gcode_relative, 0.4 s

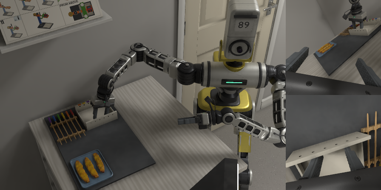R 182 -650 53, 14 -22 -97, 55 -79 26, 50. L 315 -245 166, 10 -99 -11, -77 -1 -64, 110. Base. Camera 1477 -255 1258, -77 -10 -63, -10 99 -4

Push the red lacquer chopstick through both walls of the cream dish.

T1 G91 G1 X46.0 Y30.4 Z-0.1 A0.0 B0.0 C0.0 S49.8
T2 G91 G1 X0.4 Y0.6 Z0.1
M100 (base) -0.2 -0.1 -0.1
